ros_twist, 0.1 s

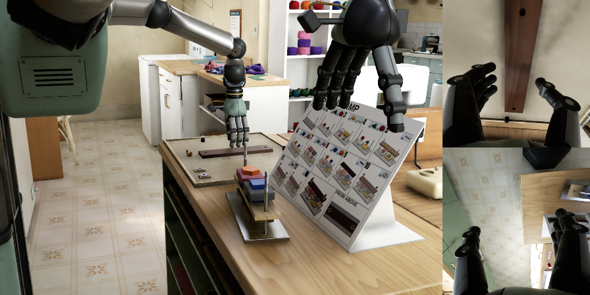R 456 -370 343, 0 0 -100, 0 100 0, 126, tips 0 -75 145, 23 74 147, 0 74 147, -23 74 147. L 575 497 61, 0 -2 -100, 0 100 -2, 69, tips 0 44 145, 23 -43 147, 0 -43 147, -23 -42 147. Base. Camera 96 -875 461, 29 91 -28, 95 -30 0

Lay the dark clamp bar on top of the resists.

right_twist: {linear: {x: 0.000, y: -0.003, z: -0.001}, angular: {x: 0.00, y: 0.00, z: 0.00}}
right_gripper: {position: 0.126}
right_thumb: {thumb_x: 0.000, thumb_y: 0.000, thumb_z: 0.000}
right_index: {index_x: 0.000, index_y: 0.000, index_z: 0.000}
right_middle: {middle_x: 0.000, middle_y: 0.000, middle_z: 0.000}
right_ring: {ring_x: 0.000, ring_y: 0.000, ring_z: 0.000}
left_twist: {linear: {x: 0.008, y: -0.005, z: -0.082}, angular: {x: 0.00, y: 0.00, z: 0.00}}
left_gripper: {position: 0.069}
left_thumb: {thumb_x: 0.000, thumb_y: 0.000, thumb_z: 0.000}
left_index: {index_x: 0.000, index_y: 0.000, index_z: 0.000}
left_middle: {middle_x: 0.000, middle_y: 0.000, middle_z: 0.000}
left_ring: {ring_x: 0.000, ring_y: 0.000, ring_z: 0.000}
cmd_vel: {linear: {x: 0.000, y: 0.000}, angular: {z: 0.00}}
